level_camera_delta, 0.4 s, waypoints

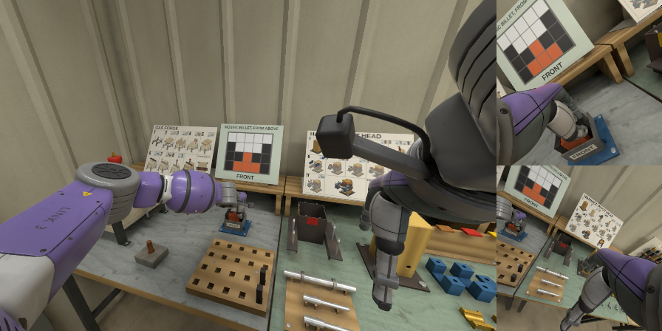R 163 178 162, 0 100 0, 49 0 87, 96, tips 15 -12 123, 21 106 124, 4 106 125, -13 107 122. L -29 434 596, 3 98 20, -20 21 -96, 7, tips 15 -32 124, 16 -63 125, 7 -45 64, -10 -42 56. Base. Camera 1280, 0 34 94, 100 0 0

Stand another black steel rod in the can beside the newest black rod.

R500499499 L510470450500500500507t499506500i499497501m500501506r500502509 B500500500
